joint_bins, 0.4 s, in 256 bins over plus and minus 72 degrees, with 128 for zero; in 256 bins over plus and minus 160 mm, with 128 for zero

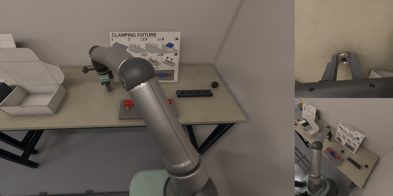R joints -34 44 1 66 -1 70 -70, 569 367 23, 0 0 -100, 97 26 0, 24. Torso joints 417. Camera 11 147 547, 66 -2 -75, -4 -100 0

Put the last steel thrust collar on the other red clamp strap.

128 110 124 148 130 126 124 34 128
